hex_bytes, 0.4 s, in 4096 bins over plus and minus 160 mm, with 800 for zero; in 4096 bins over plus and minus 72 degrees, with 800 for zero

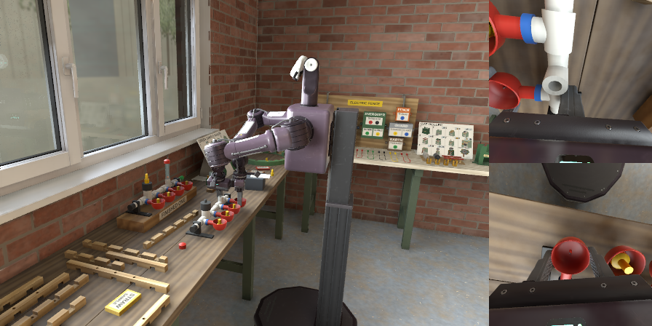R -9 641 1601, 2 100 0, -6 0 -100, 59. L -111 646 1632, 4 97 26, -95 -4 30, 0. Base. Camera 692, 1 27 96, 100 -2 0

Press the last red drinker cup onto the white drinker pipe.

8B58317FC8077FE80054F8178D07EE800800800FFF800800800
